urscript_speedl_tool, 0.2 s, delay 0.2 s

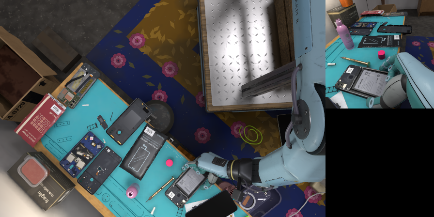R 87 879 -121, -46 74 -49, -73 0 68, 46, tips 15 5 124, 15 87 125, 6 43 73, -10 40 65, -21 39 59. Camera 892, -2 99 12, 100 2 0

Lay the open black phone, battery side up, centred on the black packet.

speedl(in_tool([0.000, 0.000, 0.000, 0.00, 0.00, 0.00]), a=5)
rq_move(189)
set_thumb([0.001, 0.009, -0.005])
set_index([0.000, -0.008, -0.004])
set_middle([0.000, 0.000, -0.006])
set_ring([0.000, 0.000, -0.006])
set_little([0.000, 0.005, -0.011])
